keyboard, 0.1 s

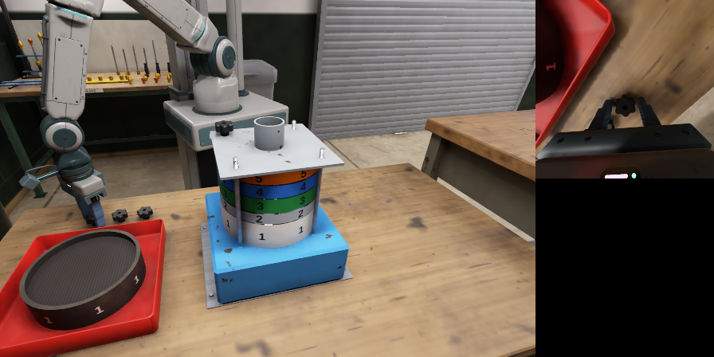R -430 441 570, 0 100 1, -84 -1 54, 47. Base. Camera 461, 0 50 87, 100 -1 0

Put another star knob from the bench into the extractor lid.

> x40
